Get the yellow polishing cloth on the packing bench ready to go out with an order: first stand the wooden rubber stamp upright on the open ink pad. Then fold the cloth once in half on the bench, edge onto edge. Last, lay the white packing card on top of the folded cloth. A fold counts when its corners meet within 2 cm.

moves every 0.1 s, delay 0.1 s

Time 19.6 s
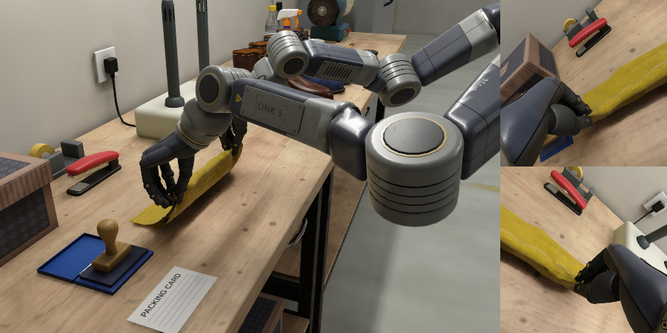C526 R492601476499600500409499541000t516539625i522550626m505547625r488547622l472549609e582570503 L468601426499600500591501459000t515460625i522449626m505452626r488453622l472451609e543553356

R523509492 L524508490
R524506491 L524505490
R525504491 L524504490
R522502492 L522503491e513503488
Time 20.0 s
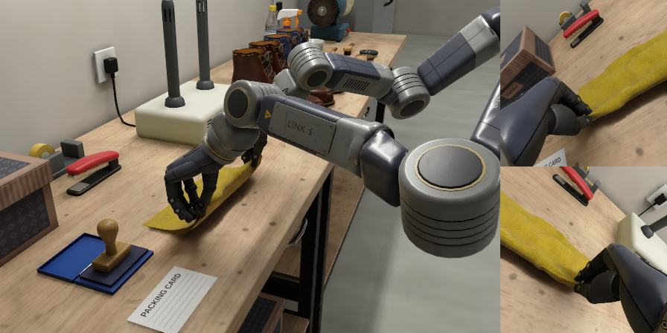C526 R502604472499600500409499541000t516539625i522550626m505547625r488547622l472549609e588578504 L478604421499600500591501459000t515460625i522449626m505452626r488453622l472451609e550557348

R518502493 L518501493
R512501496t504535482i497481491m500493495r500502500l500502500 L512500495t504465482i497519491m500509495r500498500l500498500
R506500499t502517492i499495497m500504498r500508500l499507500 Lt502484492i498506496m499498497r500492500l499493500
Rt500497498i499510500m500514500r500512500l499514501 Lt500505498i499490500m500485501r500488500l499487501
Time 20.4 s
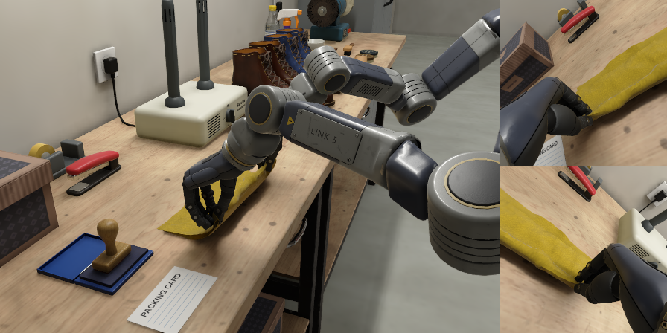C526 R508605469500600500409500541000t515540625i522551626m503547624r488549622l472551609e592581504 L485605418500600500591500459000t515459625i521448626m503451626r488451622l472449609e555559344

Rt500489500i499513501r500514500l500514500 Lt500512500i500488500m501488500r500485500l499486501
Rt500486501i499515500m501516501r500510500l501508500 Lt500515500i500487499m501486500l500491500
Rt500490501i500508499m500508500r500507500l501506499 L502499501t500510501i500492499m500494499r500493500l501494499
Rt500497500i500502499m500504500r500503500 Li500498500m500497500
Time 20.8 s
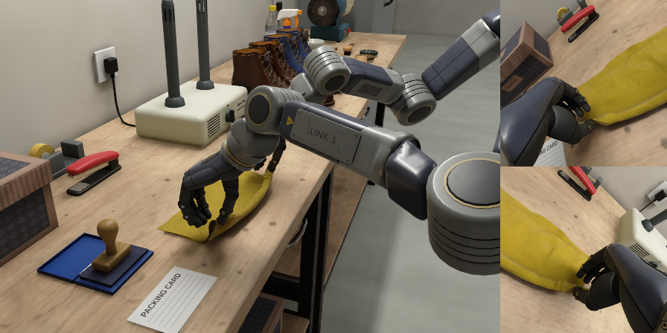C526 R508605469500600500409500541019t515530624i521565626m504563625r488563622l472564610e592581504 L485605418500600500591500459019t515470624i521436625m504437625r488437622l472436610e555559344

Lt500500501l501497500
Ri500499500 Lt500499500
Lt500499500
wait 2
R504493499t500496500i500504500m500504500r500504500l500504500 L504493499t500504500i500496500m500496500r500496500l500496500
